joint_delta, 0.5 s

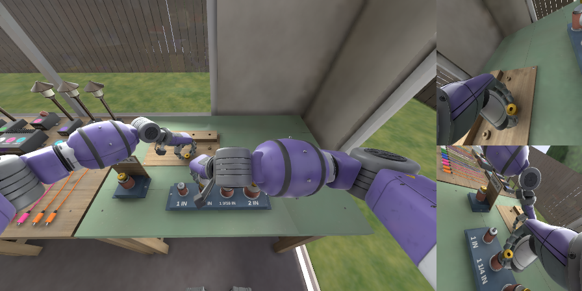R joints 82 29 -85 127 33 -77 57, 376 50 100, 0 0 -100, 77 64 0, 18, tips 14 30 124, 24 62 125, 6 63 126, -10 43 56. L joints 81 45 -78 86 78 -42 -13, 549 137 26, 0 0 -100, -64 77 0, 32, tips 15 -24 124, 23 -70 125, 6 -70 125, -10 -40 66. Torso joints 463. Base. Head 0 48. Camera 151 0 528, 67 0 -74, 0 -100 0

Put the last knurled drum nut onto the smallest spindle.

R498500499498498502500485t500509498i499497499m500495498r500500500 L498499500497500502498487t500495500i500505500m500506500r500500500 B500500500
